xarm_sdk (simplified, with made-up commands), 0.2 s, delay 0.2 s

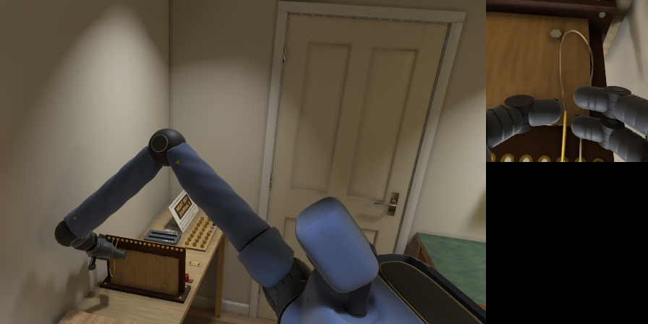R 588 -874 176, -29 -63 -72, 91 -42 0, 9, tips 0 -16 159, 15 15 160, -15 15 160. Base. Camera 442 475 1073, -26 -91 -33, -97 25 7
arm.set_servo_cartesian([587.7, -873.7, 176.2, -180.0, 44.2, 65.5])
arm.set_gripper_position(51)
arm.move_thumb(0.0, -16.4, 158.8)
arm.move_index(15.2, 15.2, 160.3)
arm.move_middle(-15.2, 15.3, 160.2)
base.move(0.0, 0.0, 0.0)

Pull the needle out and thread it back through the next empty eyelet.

arm.set_servo_cartesian([586.9, -874.6, 175.3, -180.0, 44.2, 65.5])
arm.set_gripper_position(0)
arm.move_thumb(0.0, -10.8, 158.8)
arm.move_index(15.2, 7.2, 160.3)
arm.move_middle(-15.2, 7.4, 160.2)
